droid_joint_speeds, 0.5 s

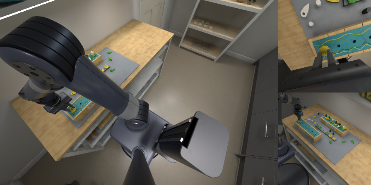R joints -27 31 93 0 56 28, 437 195 113, 0 -1 -100, 0 -100 1, 18. Torso joints 528. Base. Camera -22 101 674, 27 -39 -88, -82 -57 0

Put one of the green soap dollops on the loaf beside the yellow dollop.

[0.31, 0.00, -0.29, 0.00, 0.29, -0.31, 0.80, 0.000, 0.000, 0.000, 0.000]
